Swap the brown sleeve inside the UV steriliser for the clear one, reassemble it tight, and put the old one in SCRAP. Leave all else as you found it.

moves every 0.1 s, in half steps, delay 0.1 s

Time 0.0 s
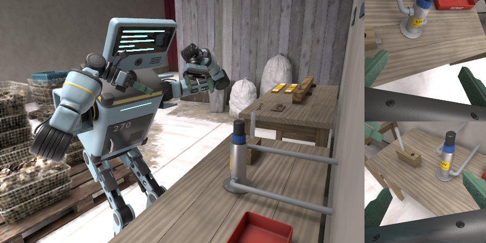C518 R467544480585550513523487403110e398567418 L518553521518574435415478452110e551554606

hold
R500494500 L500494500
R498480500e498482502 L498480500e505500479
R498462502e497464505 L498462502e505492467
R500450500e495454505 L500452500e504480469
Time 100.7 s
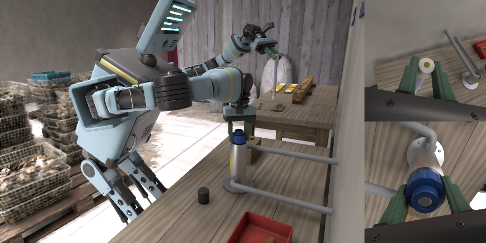C518 R548591464499600500401499513051e492531412 L609523543536557427410500456022e543540622

hold
R500498500500508498500
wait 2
R500498500500506498520
hold
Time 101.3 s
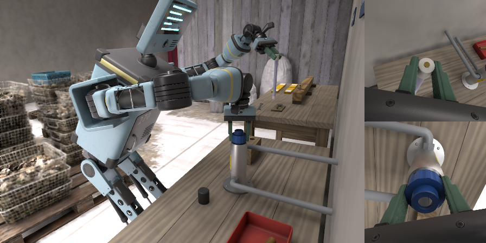C518 R548591464499600500401499516051e492531412 L610523543536557427410500456022e543540622

hold
R500500500
R500498500
R500480500
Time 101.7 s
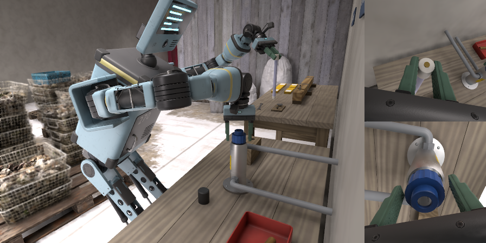C518 R548591464500600500402500518070e491531412 L609523543536557427410500456022e543540622

R500454500502500498500 L498500498
R496428499503488495500 L488500484500502500500
R491416493505470491500 L473500464500506500500
R484430488507446481500 L457500439500508500500
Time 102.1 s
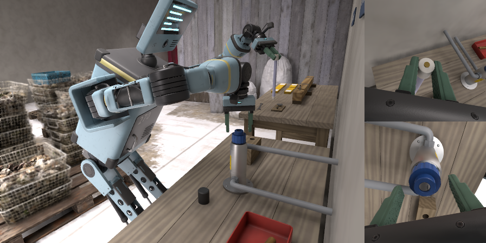C518 R546575463505600503400505503070e488525410 L606523538535557426409500458022e544540621

R479452483508426473500 L445500423500510500500
R477464479506418469500 L437500414500512500500
R477466481501418465500 L435500412500514500500
R477466483499420462500 L437500412498512500500
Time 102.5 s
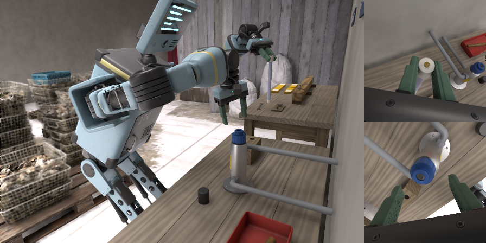C518 R542568459522597514415526454070e477527398 L594523522529557423406500465022e547540616

R477466483496420460500e436516451 L437500412498512500500
R477466481492422457500 L435500412500512500500
R477466483488422455500 L435500412500512500500
R480474485485426452500 L435500412500514500500e517484447
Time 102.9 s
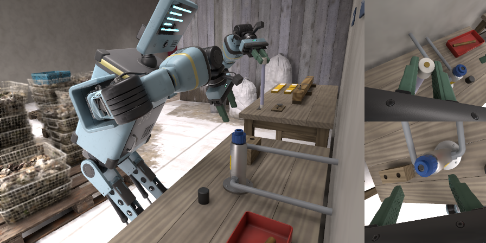C518 R537560456542586529474542413070e463531388 L578524501521557421403500475022e551539606

R484486488483428450515 L435502412500514500500e516482445
R491502491480430446500 L435500412500512500500
R495516497478434445500 L435500412500512500500
R500530500476440445500 L437502414500512500500
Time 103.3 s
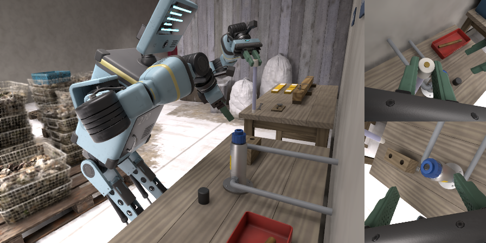C518 R535561454556571542535526410085e450540382 L563524482513558419401500484022e554536593

R502534502474446447500e455540484 L440502420498510498500
R502528502480460456500e462524489 L450504432498508498500
R500520502486472470500e475518493 L460508447
R500510502493486483500 L467510456500502500500
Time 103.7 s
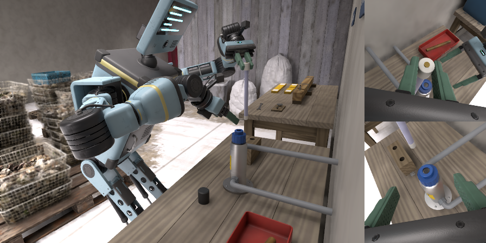C518 R535566455562561549560502420085e443546380 L554525470510557418401501488022e555534581

L470514460
R500500500500500500500 L475510463
L477510469
L488506484
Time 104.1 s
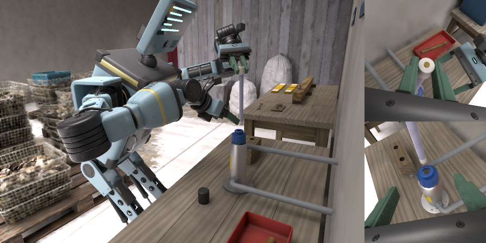C518 R535567455563560550562500422085e442547379 L548527462510557418401500489022e554533574

hold
L500500500
L500500500
L500502500
L500508500500500502500
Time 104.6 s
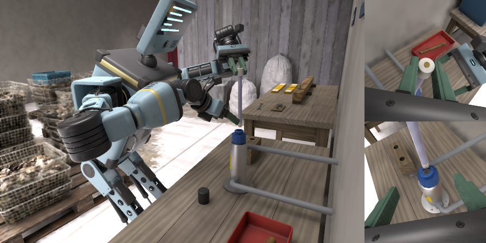C518 R535567455563560550562500421085e442547379 L547528461510557418401500489022e554533573

L500516500501500504500
L500524500
R498500498 L500530500
R484508488500498500500 L500542500
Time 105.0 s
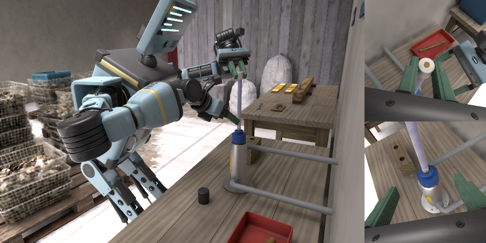C518 R534567454563560550562500422085e442547379 L547534461509557418401499489022e555536574

R468516474500496500500 L500554500
R448526459500494500500 L500570500e505540518
R432534449500492500500 L500584500e503542522
R425542442500492500500 L500592500500502500500
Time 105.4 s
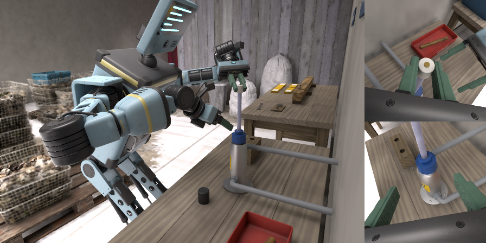C518 R524572447561560552565500424085e426549378 L548547461509557418401499489022e556544577

R425548442500492500500 L500594500
R430560445498490502500 L500594500
R437570452498488502500 L500590500
R451584465500488500500 L500578500
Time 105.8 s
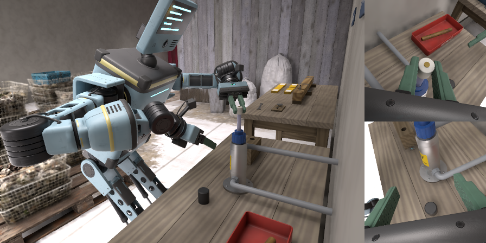C518 R508587435556560557571500429085e405549381 L547569461508557418401499489022e555556580

R464596475500490500500 L500564500
R477604483498490500500 L500548502e497522507
R489606492498490500500 L500532500
R496602499500492500500 L500516500
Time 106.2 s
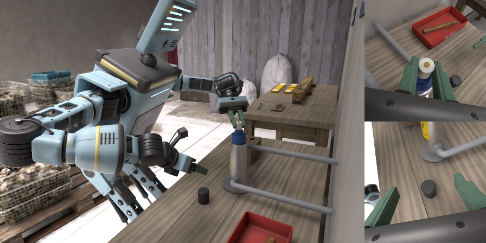C518 R504606432553560560575500434085e403551381 L547578461508557418401499489022e555562581

R498594500500492500500
R498574502498494500500
R498550502498496500500 L500502500500500500534
R498526500
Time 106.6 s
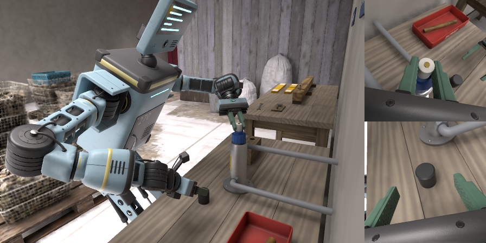C518 R503622432550560562578500437085e409556380 L547578461508557418401499489025e555563581

hold
L500498500
hold
hold
hold
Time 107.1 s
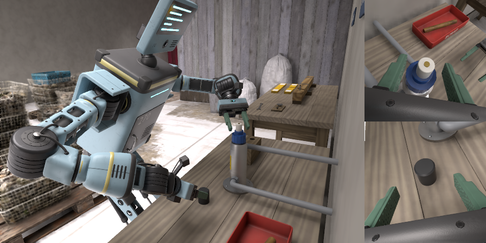C518 R503623432550560562578500437085e409556380 L547578461508557418401499489056e554563581

hold
R512512514500500500489 L500490512
R524526529e538516495 L498478527
R532538540 L496464543
R536538543 L494454555
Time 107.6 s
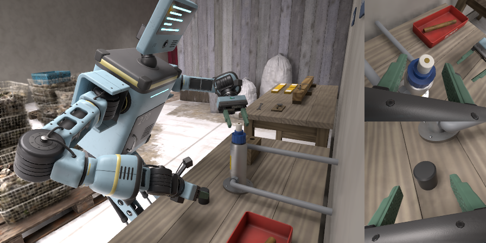C518 R508628437550560562578500437074e416560379 L547574467508557418401499489056e555561586

R533538544 L494452557
R530534538 L493454553
R525530531 L494464541
R517524522 L496476529
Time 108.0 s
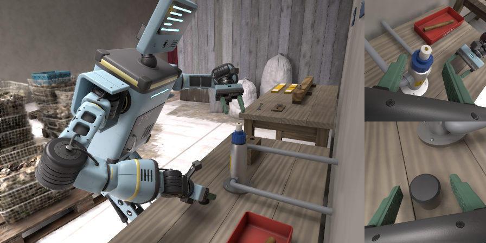C518 R515636446550560562578500437074e427566380 L546564479508557418401499489056e554556596

R510512511 L498488514
R503504504
R500500500
R500500500500500500460
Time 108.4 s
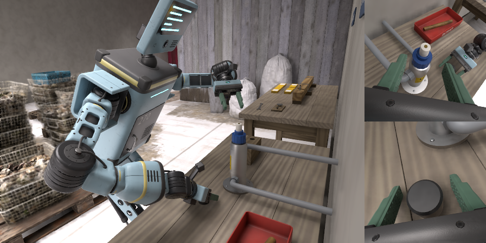C518 R516637447550560562578500437074e429567380 L546563480508557418401499489056e553555598

R500500500500500500460
R500500500500500500460
R500500500500500500460
R500500500500500500460
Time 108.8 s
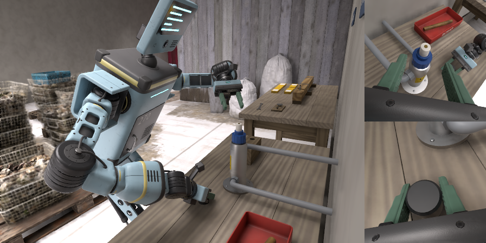C518 R516637447550560562578500437042e429567380 L546563480508557418401499489056e553555598

R500500500500500500490
R500500500500500500490
R500500500500500500490
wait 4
R500478500 L510494515e497490519
R500452500 L519488532
R505424503 L525480545
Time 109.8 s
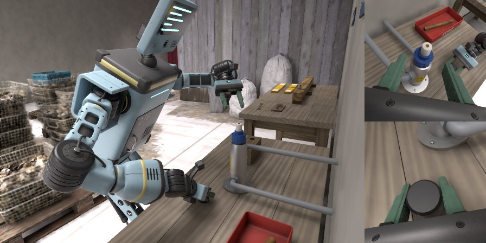C518 R516632447550560562578500437041e428564379 L548562483508557418401499489056e553553601

R511406505500504500500e489458493 L527478551
R517398508500508500500e495456495 L532478554
R522396513502510500500e499464496 L532480552
R527394516502510500500e510468499 L530480552
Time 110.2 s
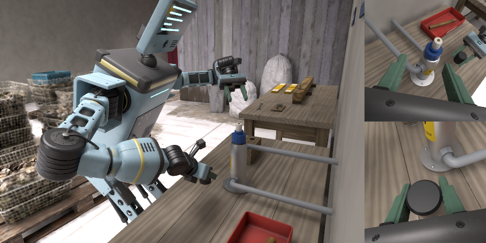C518 R519611449553560560575500434041e426556378 L554557494508557418401499489056e549552612

R531394516500512500500 L527480551
R531394516500512500500 L524482543
R531396518502514500500 L519488534
R531396516502514500500 L510494517
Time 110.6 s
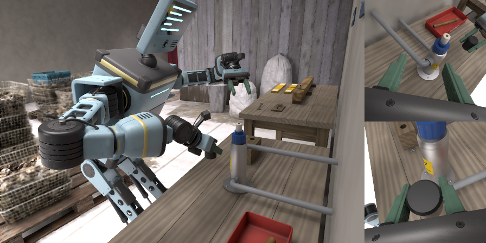C518 R526586452559560554567500426041e430549378 L560553504508557418401499489056e545551619

R531396518500512500500e537458503 L505498505
R537402521500512500500
R548410527500514498500
R566434539502514498500
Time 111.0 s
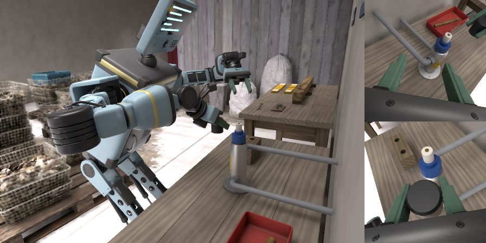C518 R533568456563560549561500421041e441541379 L560553504508557418401499489056e545551620

R579460547502514500500
R584486549500514500500e598474536
R575504544500512498500e582484535
R549522529
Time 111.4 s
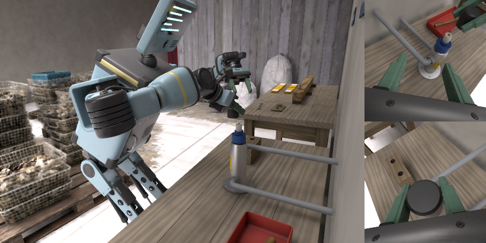C518 R552564467568560542553500415041e461536386 L560554504508557418401499489056e545551620

R522532513500504500500
R507524503
hold
hold
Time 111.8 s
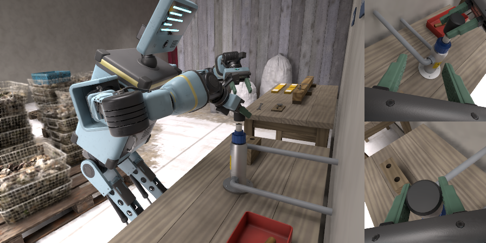C518 R554568468568560541552500414041e465538388 L560553504508557418401499489056e545551620

hold
R500518498
R500536498
R500544498
R500542498
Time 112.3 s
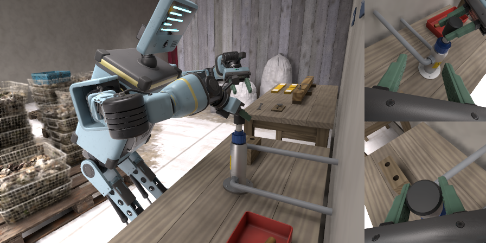C518 R554572468568560541552500415041e465541388 L560553504508557418401499489056e545551620

R500536500
R498532500e502512502
R498530500e500510500
R500530500e502514502
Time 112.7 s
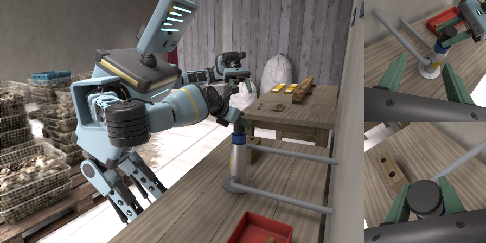C518 R553580467568560541552500414041e465545387 L560553504508557418401499489056e545551620

R500530500
R500540500
R500540500
hold
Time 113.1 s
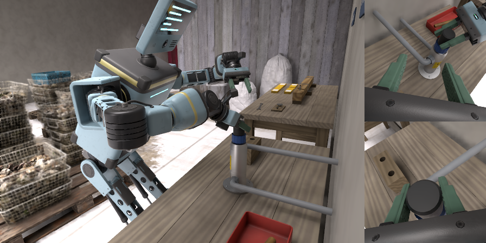C518 R553581468569558542552500415041e464546387 L560553504508557418401499489056e545551620

hold
R500530500
R500518500
R500508500
R500500500
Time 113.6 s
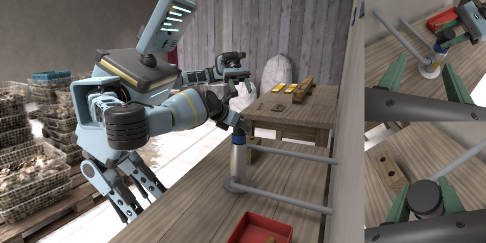C518 R553581468569559542552500415041e465546387 L560553504508557418401499489056e545551620

R500498500
hold
hold
R500496500498500500534
hold
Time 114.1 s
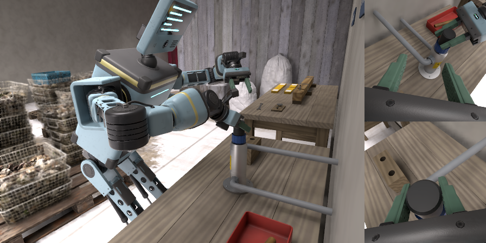C518 R553581468569559542552500414042e465546387 L560553504508557418401499489056e545551620

hold
hold
hold
hold
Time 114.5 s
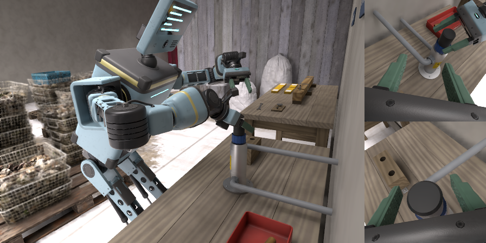C518 R553580468569560541552500414075e465545387 L560553504508557418401499489056e545551620

R493496495500500500510
R482486488
R469472480e465478485
R456462474
R449456469
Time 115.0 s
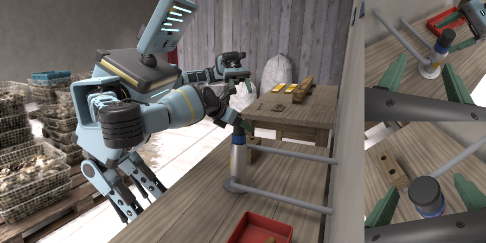C518 R549576465569560541552500414085e458542384 L560553504508557418401499489056e545551620

R449454467
R449454467
R451456469
R456462474
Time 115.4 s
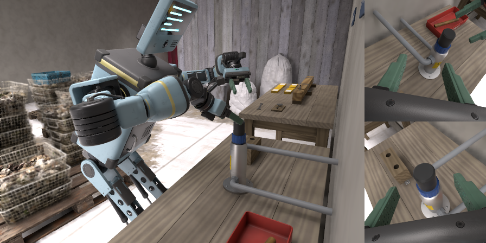C518 R537566458569560541552500414085e444539380 L560553504508557418401499489056e545551620

R467472480
R482484486
R493494495
hold
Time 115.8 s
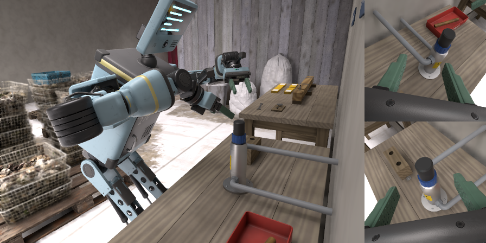C518 R531561454569560541552500414085e438538379 L560553504508557418401499489056e545551620

hold
hold
R500500500
hold
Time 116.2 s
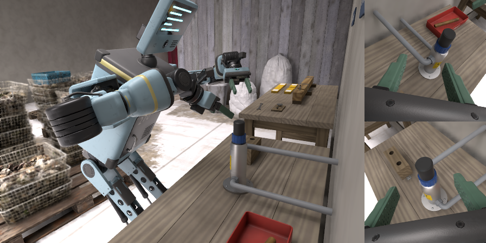C518 R531561454569560541552500415085e438538379 L560553504508557418401499489056e545551620

hold
hold
hold
hold
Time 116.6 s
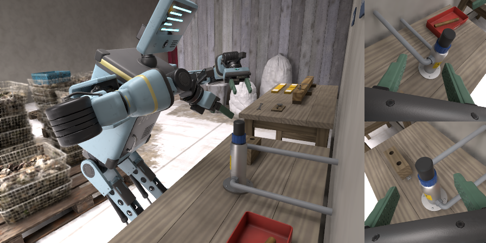C518 R531561454569560542552500415085e438538379 L560553504508557418401499489056e545551620

done
